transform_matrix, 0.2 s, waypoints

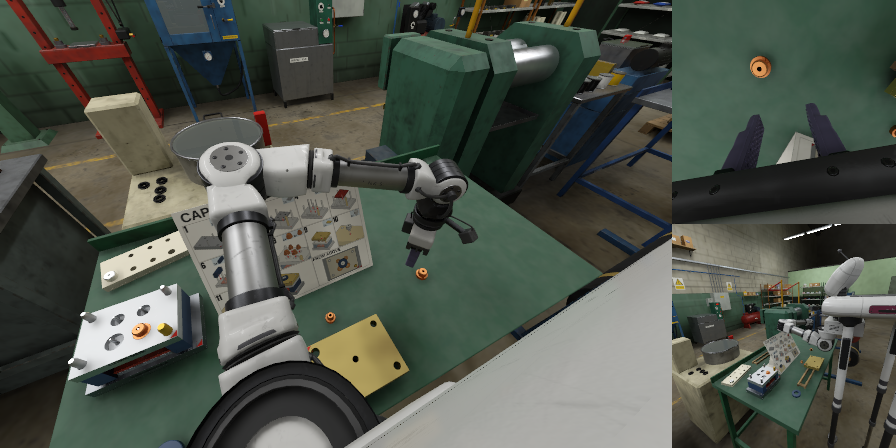R 480 -366 113, 1 1 -100, -62 78 0, 48. Base. Head -26 47. Camera 242 -35 604, 62 -30 -73, -43 -90 0
matrix: -0.783 -0.622 0.008 0.480 -0.622 0.783 0.011 -0.366 -0.013 0.004 -1.000 0.113; gripper: 0.048
base: 0.000 0.000 0.000
head: -0.448 0.818

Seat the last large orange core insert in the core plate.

matrix: -0.804 -0.594 0.012 0.475 -0.594 0.804 -0.001 -0.406 -0.009 -0.008 -1.000 0.078
